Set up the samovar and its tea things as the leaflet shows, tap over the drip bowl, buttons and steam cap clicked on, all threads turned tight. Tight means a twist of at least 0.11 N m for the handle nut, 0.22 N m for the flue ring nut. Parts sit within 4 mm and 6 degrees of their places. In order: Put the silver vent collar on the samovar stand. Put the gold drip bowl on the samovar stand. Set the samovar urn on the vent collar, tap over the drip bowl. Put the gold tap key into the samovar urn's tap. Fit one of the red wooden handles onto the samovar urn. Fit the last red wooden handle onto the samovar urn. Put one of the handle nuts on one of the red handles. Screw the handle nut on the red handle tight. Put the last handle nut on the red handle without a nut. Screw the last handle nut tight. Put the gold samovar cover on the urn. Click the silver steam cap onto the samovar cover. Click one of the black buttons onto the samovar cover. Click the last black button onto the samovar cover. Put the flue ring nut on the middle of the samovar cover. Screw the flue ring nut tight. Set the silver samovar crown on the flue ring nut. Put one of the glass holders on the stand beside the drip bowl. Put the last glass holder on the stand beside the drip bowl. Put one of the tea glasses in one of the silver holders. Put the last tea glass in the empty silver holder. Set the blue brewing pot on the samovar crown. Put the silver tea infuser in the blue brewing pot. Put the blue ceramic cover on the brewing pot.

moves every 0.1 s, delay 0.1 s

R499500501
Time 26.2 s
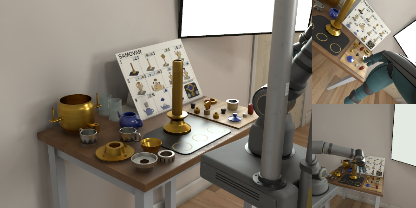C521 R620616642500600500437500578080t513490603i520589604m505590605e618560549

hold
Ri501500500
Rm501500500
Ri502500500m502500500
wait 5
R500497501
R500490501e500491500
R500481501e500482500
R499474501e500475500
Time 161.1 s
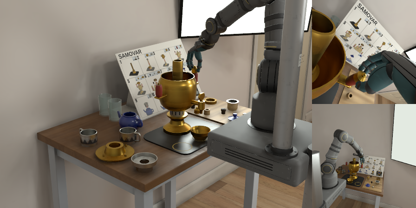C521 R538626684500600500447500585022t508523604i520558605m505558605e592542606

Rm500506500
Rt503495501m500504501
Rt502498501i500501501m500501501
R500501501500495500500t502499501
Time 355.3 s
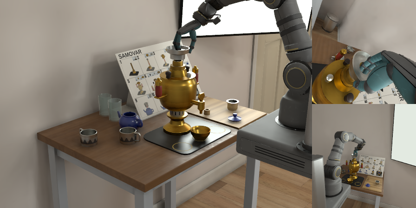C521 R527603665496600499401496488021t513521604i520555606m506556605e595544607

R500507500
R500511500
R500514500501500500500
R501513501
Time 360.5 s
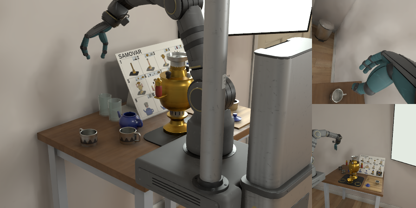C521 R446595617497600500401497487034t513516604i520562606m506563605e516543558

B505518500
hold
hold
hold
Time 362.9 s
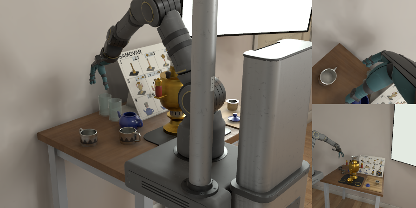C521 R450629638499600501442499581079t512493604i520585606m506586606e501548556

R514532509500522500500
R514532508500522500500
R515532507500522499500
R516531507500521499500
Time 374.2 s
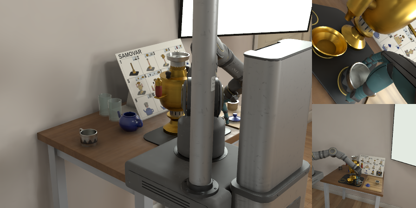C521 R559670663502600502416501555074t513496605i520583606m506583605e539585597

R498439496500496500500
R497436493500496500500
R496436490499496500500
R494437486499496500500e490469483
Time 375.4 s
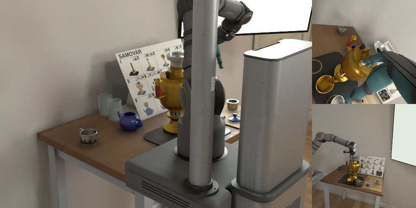C521 R545610644502600502410501543080t513493604i520586605m506585605e527548571

R445502468499495501500
R443511472499495501500
R442518475499495500500
R442523479499496500500
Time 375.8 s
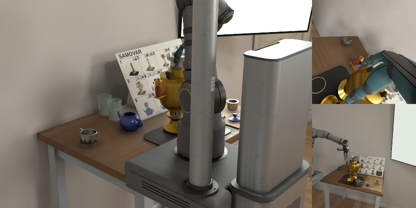C521 R523610631501600502407500536080t513493604i520586605m506585605e526539551

R443527483499496500500
R444530486500496500500
R445532489500495500500
R446534491500496500500
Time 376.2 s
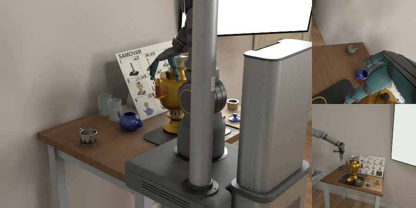C521 R502620624501600501405501532080t513493604i520586605m506585605e525539548

R447536494500496501500
R447537497500496501500
R447537500500496501500
R447537503500496500500
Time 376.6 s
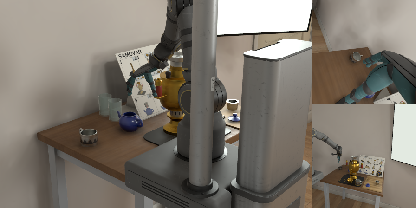C521 R483633622501600501404501526080t513493604i520586605m506585605e515542555

R448538505500496500500
R448539508500495501500e463526524
R449538511500496501500e463531524
R449538515501496501500
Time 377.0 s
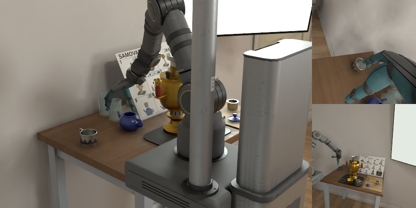C521 R463647623501600500402501521080t513493604i520586605m506585605e501552564

R449536518501496501500
R451535523501495501500
R456532527500495501500
R463527529500495501500
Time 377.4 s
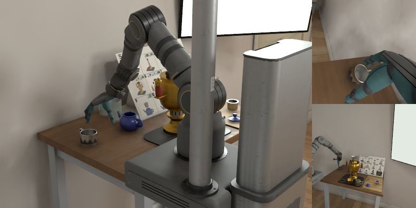C521 R447659628501600500401501516080t513493604i520586605m506585605e493562570

R474519523501496501500
R487510514501498501500
hold
hold
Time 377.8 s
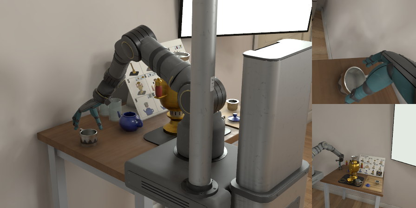C521 R436667636501600499401501511080t513493604i520586605m506585605e488576577

R500499501
hold
R500503501
R500511501
R501517501
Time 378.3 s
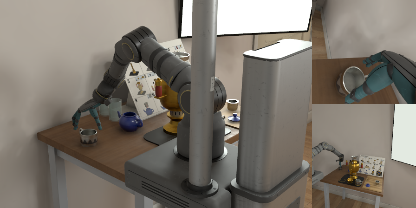C521 R436668637500600500401500511080t513493604i520586605m506585605e488577577

R501518501
R501513500
R500507500
R500502500
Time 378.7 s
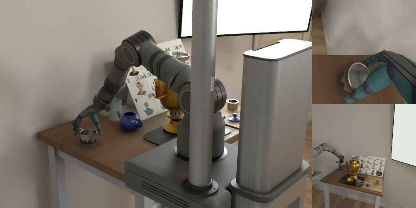C521 R436674637500600500401500511080t513493604i520586605m506585605e487581579

hold
Rt500506500i500496500m500495500
Rt500512500i500491500m500489500
Rt500512500i500490500m500488500
Rt500510500i500490500m500488500
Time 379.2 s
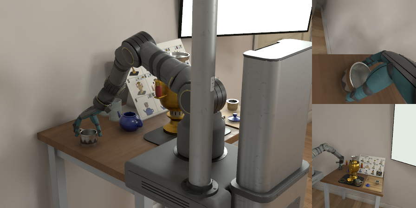C521 R436674637500600500401500511070t513498605i520581606m506581605e487581579

Rt500498500i500490500
Rt500504500i500501500m500499500
Rt500513500i500501500m500498499
Rt501522499i499500500m500497499
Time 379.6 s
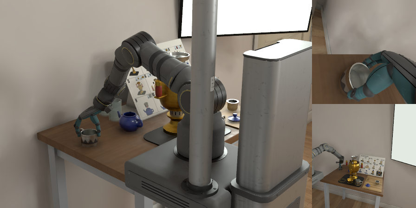C521 R436674637500600500401500511060t513501604i520574606m506573606e487581579

Rt501520499i499494500m499493499
Ri499492500m499490499
Rt500516499i500491500m500489499
hold
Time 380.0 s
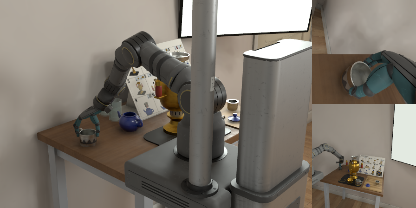C521 R436674637500600500401500511057t513506605i520576606m505576605e487581579

hold
R507496493
R514492485e503480492
R525492473e507469488
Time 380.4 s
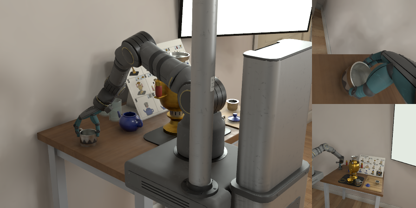C521 R437674636500600500401500511057t513506605i520575605m506575605e488578578

R533495464e511465487
R539499458e515465487
R540500456e517468487
R537500458e516474488
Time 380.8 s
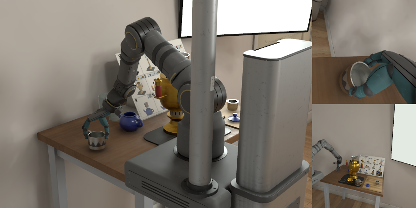C521 R449672623500600501401500511057t513506605i520575605m506575605e493565573

R532499464e513479490
R521500477
hold
R502500498
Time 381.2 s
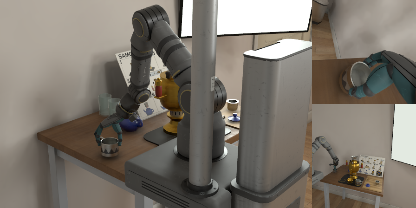C521 R460672611500600501401500511057t513506605i520575605m506575605e497559571

hold
hold
B498502496
B494507484
